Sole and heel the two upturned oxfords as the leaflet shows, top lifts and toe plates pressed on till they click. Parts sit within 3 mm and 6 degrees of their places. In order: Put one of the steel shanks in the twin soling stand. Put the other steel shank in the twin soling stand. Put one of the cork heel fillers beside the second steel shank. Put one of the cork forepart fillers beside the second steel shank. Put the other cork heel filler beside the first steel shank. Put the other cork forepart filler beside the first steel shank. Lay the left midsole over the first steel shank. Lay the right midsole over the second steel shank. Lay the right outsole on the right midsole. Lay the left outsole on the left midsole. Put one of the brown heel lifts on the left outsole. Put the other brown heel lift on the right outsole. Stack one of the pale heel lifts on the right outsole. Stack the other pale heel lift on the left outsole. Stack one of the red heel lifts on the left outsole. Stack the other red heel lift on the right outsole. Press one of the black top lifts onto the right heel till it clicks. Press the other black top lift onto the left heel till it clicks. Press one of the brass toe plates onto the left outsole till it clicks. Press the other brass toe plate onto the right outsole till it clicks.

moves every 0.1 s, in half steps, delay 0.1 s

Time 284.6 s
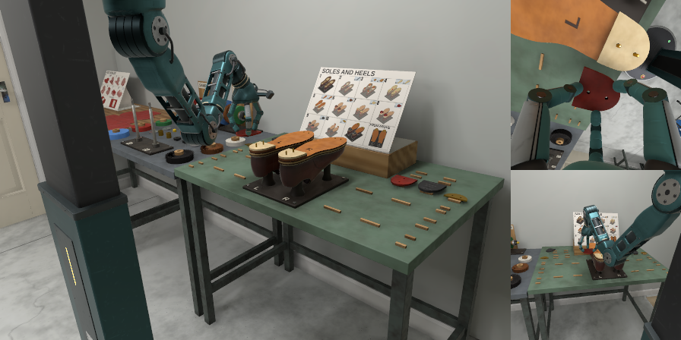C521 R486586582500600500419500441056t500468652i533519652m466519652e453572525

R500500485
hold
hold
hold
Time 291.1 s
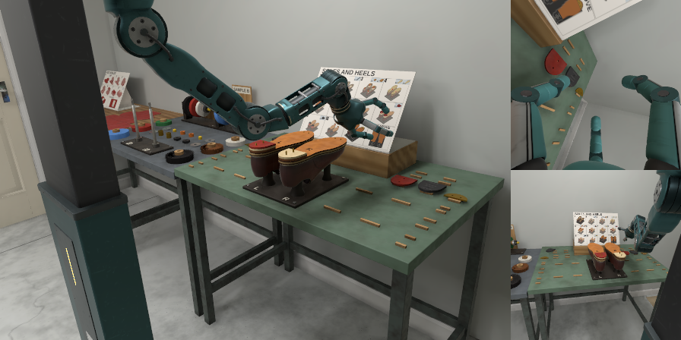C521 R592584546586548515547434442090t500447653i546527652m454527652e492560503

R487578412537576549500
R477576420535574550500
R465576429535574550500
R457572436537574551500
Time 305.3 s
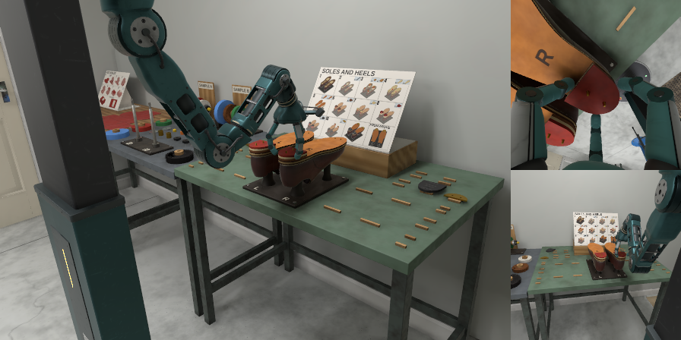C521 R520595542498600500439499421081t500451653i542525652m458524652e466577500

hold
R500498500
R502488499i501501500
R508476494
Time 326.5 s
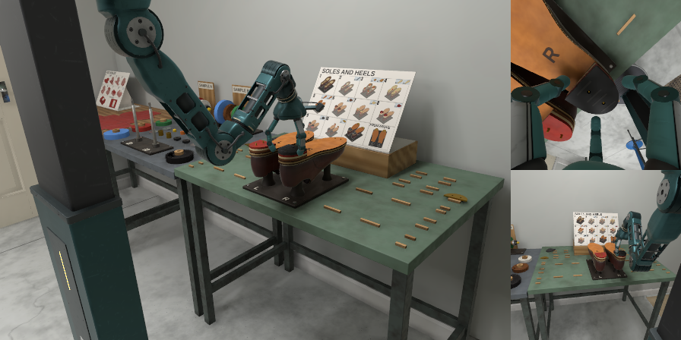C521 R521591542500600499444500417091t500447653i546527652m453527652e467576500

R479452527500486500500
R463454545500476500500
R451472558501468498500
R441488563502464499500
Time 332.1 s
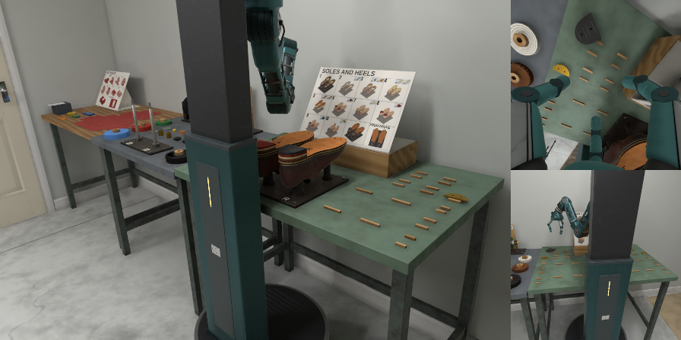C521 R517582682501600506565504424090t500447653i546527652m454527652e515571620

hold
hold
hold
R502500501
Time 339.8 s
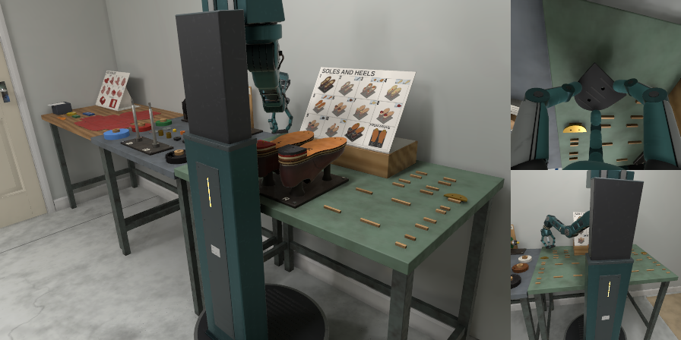C521 R520622714505599487537486408058t500466652i534520652m467519652e513575641

hold
hold
R500496500
R500488500e500490500
R500476500e501478498
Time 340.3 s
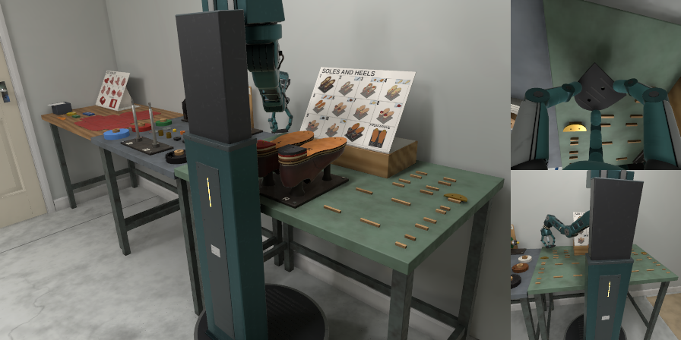C521 R520620714505599486537485408058t500466652i534520652m467519652e513574641

R500466500e501466498
R500456500e500460500
R500450500e502458501
R500452500e500460500
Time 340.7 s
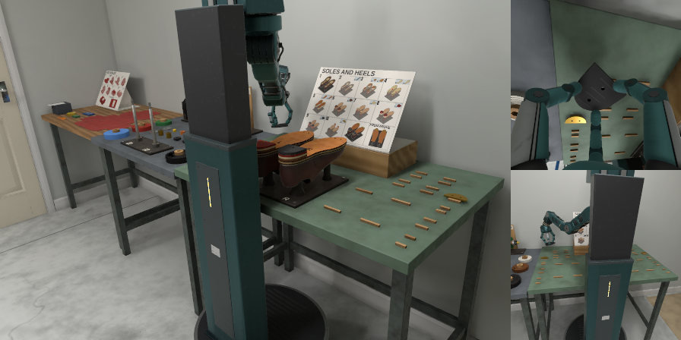C521 R520611714505599487537486408058t500466652i534520652m467519652e513566642

R501462498e501462498
R500462500e501462498
R500462500e501462498
R500460500e500462500
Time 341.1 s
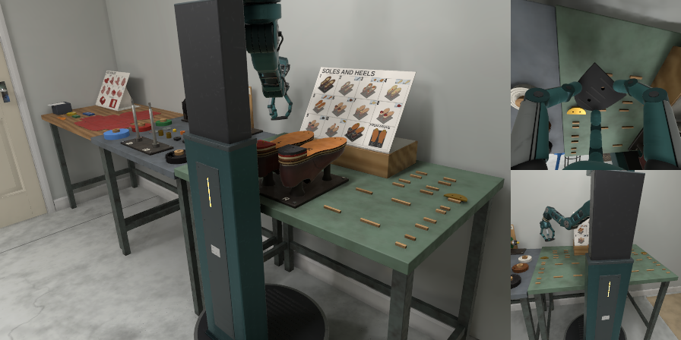C521 R520603714505599487537486408058t500466652i534520652m467519652e513558642

R501462498e501462498
R500462500e501460498
R500460500e501460498
R500462500e501460498
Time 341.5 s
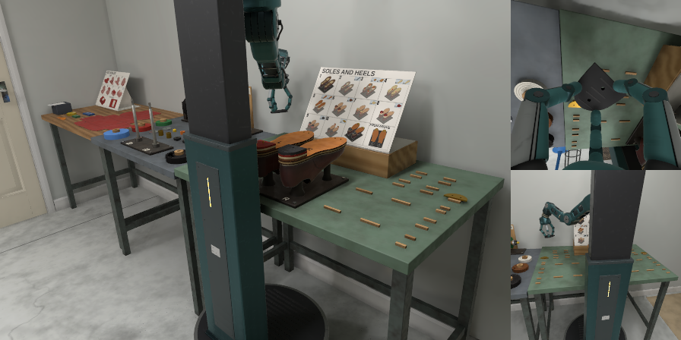C521 R520595714505599487537486408058t500466652i534520652m467519652e513549642

R500458500e501460498
R500460500e501460498
R500460500e501460498
R500460500e501460498
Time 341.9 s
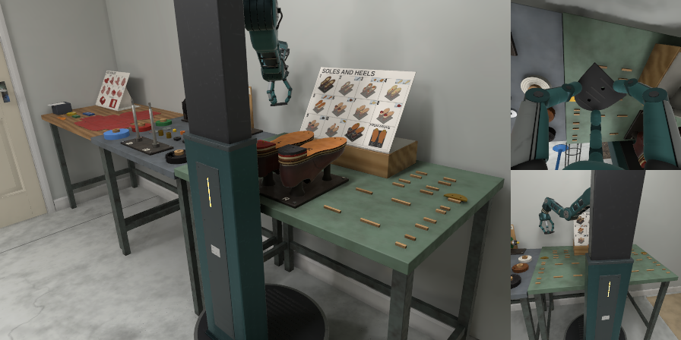C521 R520586714505599487537486408058t500466652i534520652m467519652e513541642

R500460500e501460498
R500460500e501460498
R500464500e501462498
R500474500e501466496
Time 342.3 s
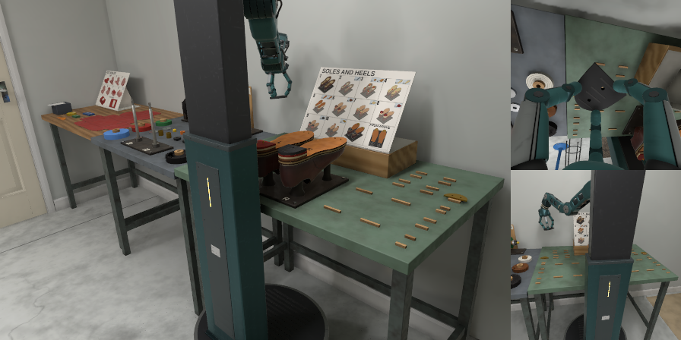C521 R520578714505599487537486408058t500466652i534520652m467519652e513532642

R501488498e501480496
hold
R500500500
hold
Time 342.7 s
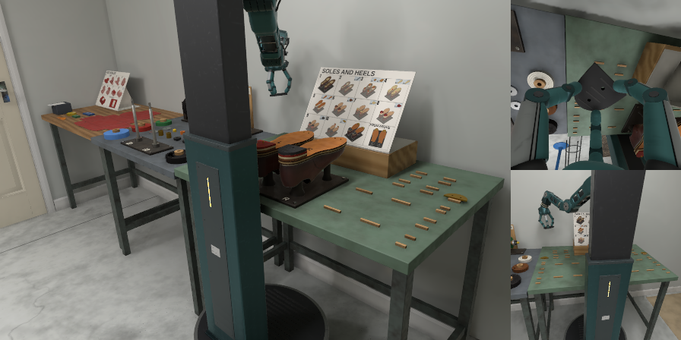C521 R520577714505599486537485408058t500466652i534520652m467519652e513530641

hold
hold
B497500500
B491500501
B483500501
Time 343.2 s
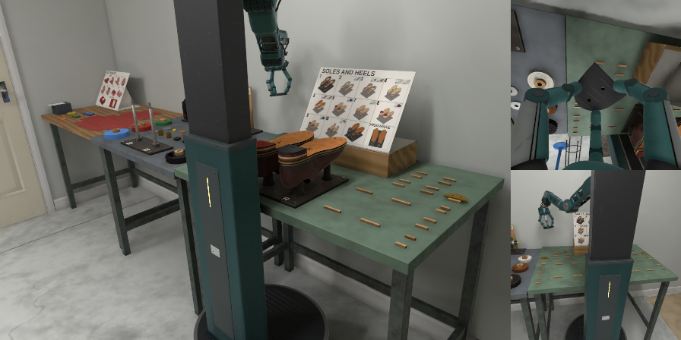C521 R519577713505599486537485408058t500466652i534520652m467519652e512529640

B475500501
B467500502
B460500503
B453500503
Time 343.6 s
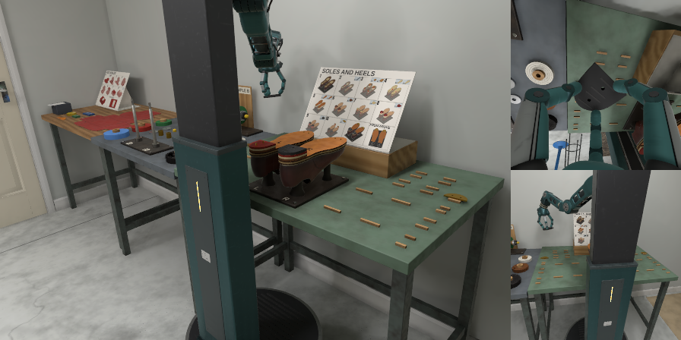C521 R511577706505599486537485408058t500466652i534520652m467519652e505529635

B447500503
B441500504
B437500505
B433500505
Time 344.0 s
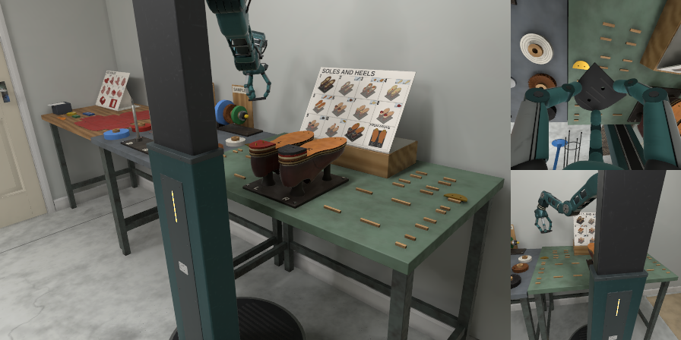C521 R489577688505599486538485409058t500466652i534520652m467519652e483529615

B430500505
B428500505
B427499505
B427499505
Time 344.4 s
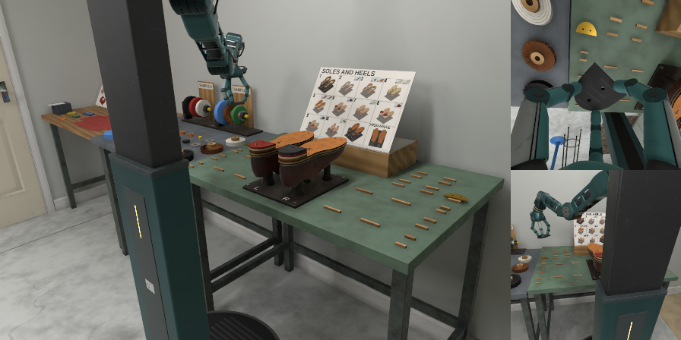C521 R465577667506599487540485409058t500466652i534520652m467519652e460529595

B427500504
B429500503
B432500504
B436500505
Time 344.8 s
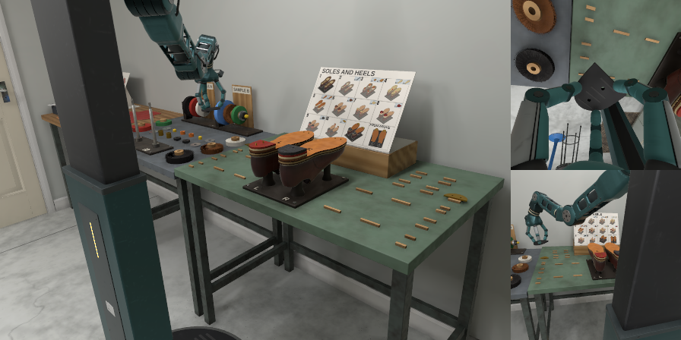C521 R442576646506599487541486410058t500466652i534520652m467519652e438529574

B440500504
B445500504
B451500504
B458500503
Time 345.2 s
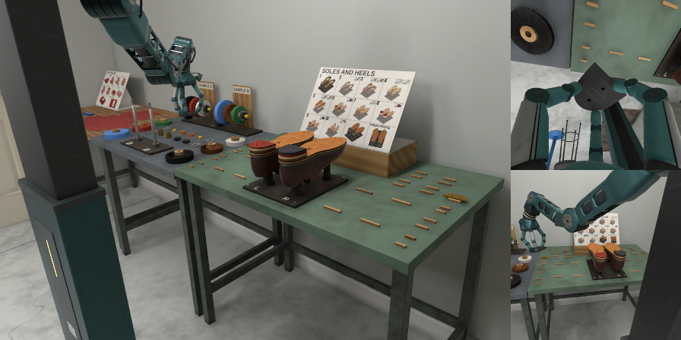C521 R423576629506599487542486410058t500466652i534520652m467519652e421529557

B464500503
B472500502
B480500502
B488500501
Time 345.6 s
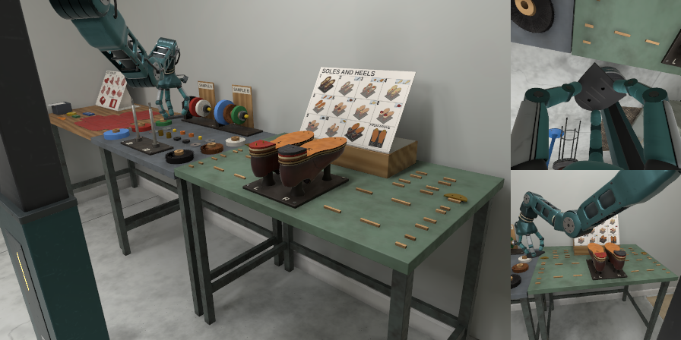C521 R413576620506599487542486411058t500466652i534520652m467519652e411529548

hold
hold
hold
hold
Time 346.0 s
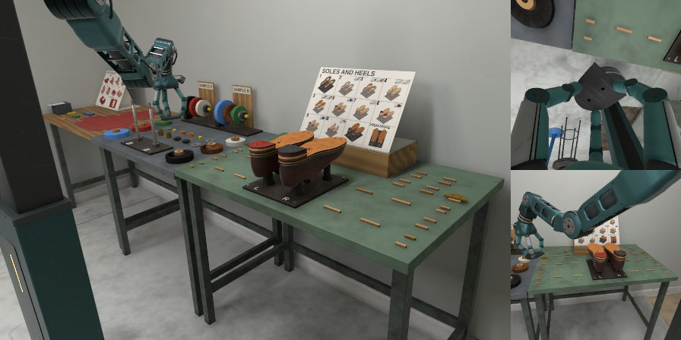C521 R413577620506599487542485411058t500466652i534520652m467519652e410529547

hold
hold
R512498495500498500500
R530500492502494501500
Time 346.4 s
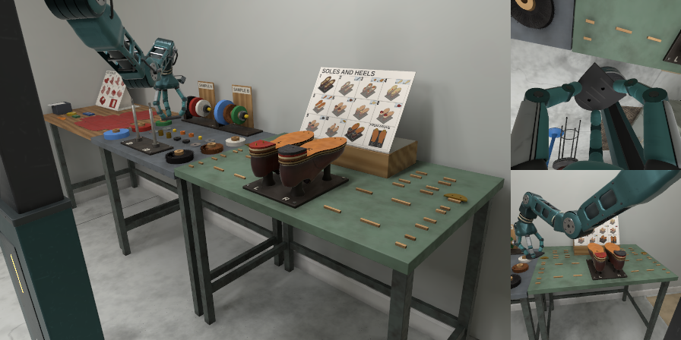C521 R414576620506599487543485411058t500466652i534520652m467519652e411529547

R559502487501488502500
R582500479503484503500
R597498469503482503500
R604500461503480503500
